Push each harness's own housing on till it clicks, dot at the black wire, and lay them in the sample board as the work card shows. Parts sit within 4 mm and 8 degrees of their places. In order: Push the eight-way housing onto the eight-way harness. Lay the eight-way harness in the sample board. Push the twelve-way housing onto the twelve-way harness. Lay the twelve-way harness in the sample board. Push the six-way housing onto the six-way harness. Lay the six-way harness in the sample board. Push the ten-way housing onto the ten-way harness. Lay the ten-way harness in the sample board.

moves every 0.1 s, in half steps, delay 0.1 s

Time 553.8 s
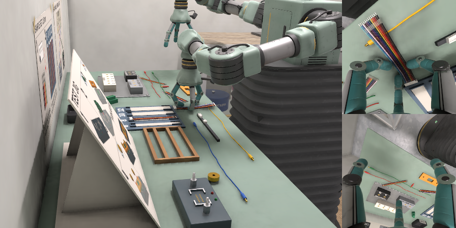C520 R515570680500600500520500402142t500418647i571541647m429541647e563527729 L522612575501600498519498402033t500526633i519487632m480487632e543557510

L487440494
L451440487
L418450478
L390470475
L378484470
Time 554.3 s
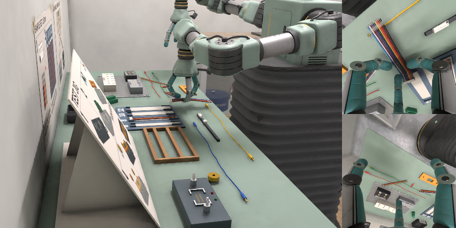C520 R515570680500600500520500402142t500418647i571541647m429541647e563527729 L516603574501600498519498402032t500526633i519487632m481487632e542550510

L372496468
L374504469499500502500
L385514471
L403520475
L429524480
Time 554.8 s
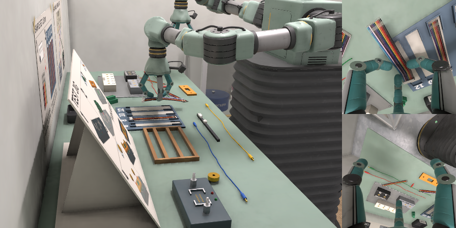C520 R515570680500600500520500402142t500418647i571541647m429541647e563527729 L491602569502600498519498402032t500526633i519487632m482487632e538545518

L453520486
L475514490
L488506496
hold
hold
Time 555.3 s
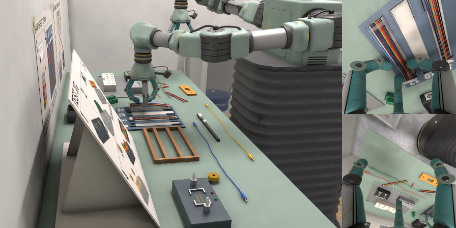C520 R515570680500600500520500402142t500418647i571541647m429541647e563527729 L481606566501600497519497402032t500526633i519487632m482487632e537545525

hold
hold
L504502495499494502500
L502508491497490500500
L502512491496488499500
L501514493496490499500
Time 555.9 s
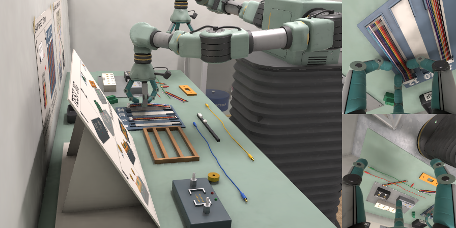C520 R515570680500600500520500402142t500418647i571541647m429541647e563527729 L480607566500600497521497402032t500526633i519487632m482487632e537546525

L502512497
L502510497
L504506498500498500500
hold
hold
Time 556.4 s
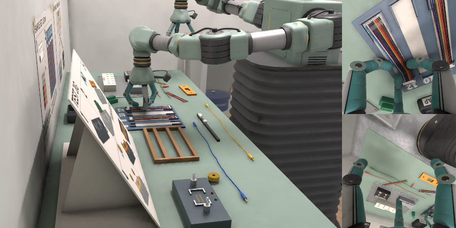C520 R515570680500600500520500402142t500418647i571541647m429541647e563527729 L480610565501600495526495403032t500526633i519487632m482487631e537547526

hold
Li498503499
Lt500497498i501502499m498502499
Lt500502499i506499501m493499501
Lt500506500i509497502m490497502
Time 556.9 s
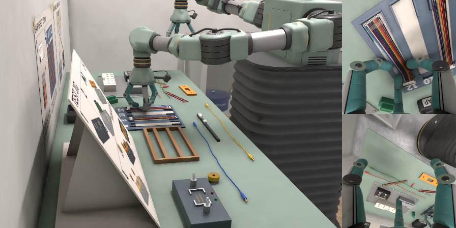C520 R515570680500600500520500402142t500418647i571541647m429541647e563527729 L480610565501600495526495404032t500526633i519487631m482487631e537547526

Lt500506500i509497502m490497502
Lm492498502
L502496497t500501500i502499500m495499501
L502490497i501499500m496500501
L501482498
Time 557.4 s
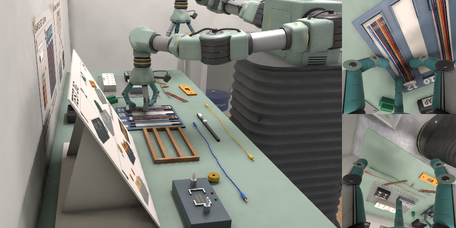C520 R515570680500600500520500402142t500418647i571541647m429541647e563527729 L480610565501600495526495404049t500532633i528484633m471483633e537547526

L501476498m498501500
L501474498
L504480498
Lm501501500
Lm503500500
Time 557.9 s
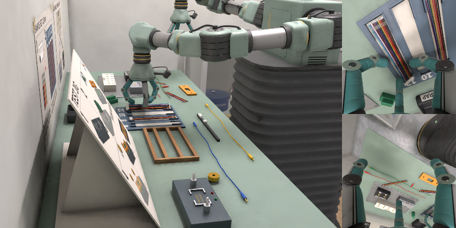C520 R515570680500600500520500402142t500418647i571541647m429541647e563527729 L480606565501600495526495404051t500532633i528484633m469483634e537545526

hold
L503496500
hold
hold
hold
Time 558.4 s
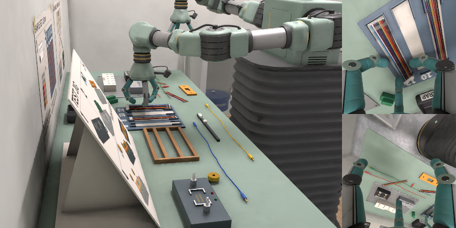C520 R515570680500600500520500402142t500418647i571541647m429541647e563527729 L480606565501600495526495404049t500532633i528484633m472483634e537545526

hold
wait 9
R497506490500482500500t500508500i493496500m507496500
R492514484500464500500t500512500i490494500m510494500
R487526474500440500500t500511500i491495500m509495500
R482534468499426502500t500508499i491495499m509495499
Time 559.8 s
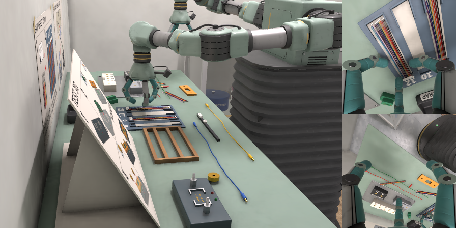C520 R514571679500600500530500405128t500428647i562536647m438536647e562527729 L480606565501600495526495404049t500532633i528484633m472483634e537545526

R480540464499416502500t500506500i491495500m509495500
R478542463500412500500t500505500i491495500m509495500
R480542461500410500500t500506500i490494500m510494500
R478542463500408500500t500507500i490494500m510494500
R480542461499408502500t500508500i490494500m510494500
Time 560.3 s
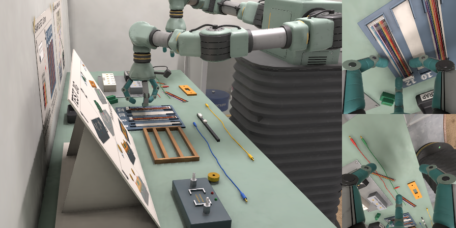C520 R510580672500600500577500437099t500438647i548528647m452528647e556528725 L480606565501600495526495404049t500532633i528484633m472483634e537545526

R478542463499408502500t500508500i490494498m510494498e463500473
R480540461499410502500t500508500i490494494m510494494
R478540463499410502500t500508500i490494490m510494490
R478540463499410502500t500509499i489494488m511494488
R478542463500410500500t500512494i490495492m510495492
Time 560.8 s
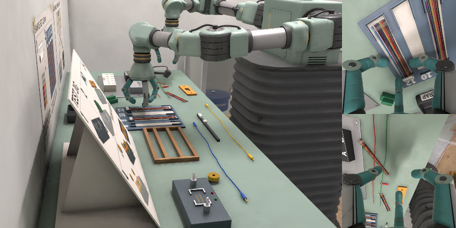C520 R505588665500600499600500494065t500451647i531518639m469518639e549529721 L480606565501600495526495404049t500532633i528484633m472483634e537545526

R478542463500410500500t500512490i491495496m509495496
R478542463500408500500t500512488i498499499m502499499
R480542464499408502500t500511492i497498500m503498500
R480542464499410502500t500508496i498499500m502499500
R483538466499420502500t500506499
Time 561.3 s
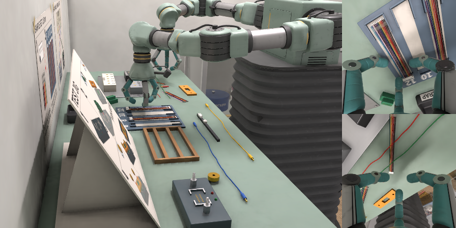C520 R500597658501600500585499553038t500471633i522513633m478513633e542531715 L480606565501600495526495404049t500532633i528484633m472483634e537545526

R487530472499432502500t500496503i496497498m504497498
R490518480499454502500t500503498i487492492m513492492
Rt500501499i501500500m499500500
Rt500504498
hold
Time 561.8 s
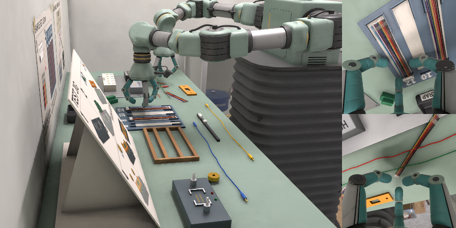C520 R498603653501600499560500580026t500474633i516509630m484509630e538532711 L480606565501600495526495404049t500532633i528484633m472483634e537545526

Rt500501500
hold
R503498500
R507506501502500501500
R513514500
R516522500
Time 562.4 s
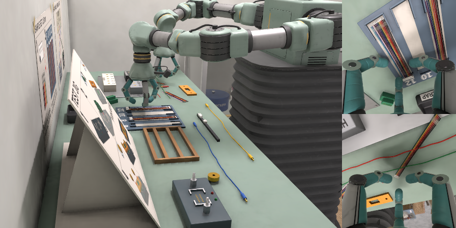C520 R498603653500600499559500581033t500475632i521512632m479512632e538532711 L480606565501600495526495404049t500532633i528484633m472483634e537545526

R516526500
R514528501499500502500
R512528501
R508524499
R506522499
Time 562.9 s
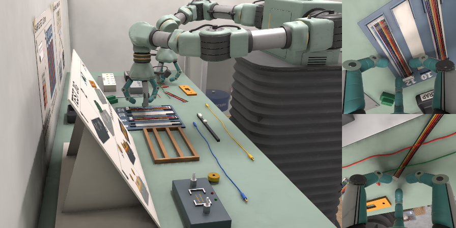C520 R500609654500600499559501581033t500475632i521512632m479512632e539535712 L480606565501600495526495404049t500532633i528484633m472483634e537545526

R504516498
R501512498
hold
hold
hold
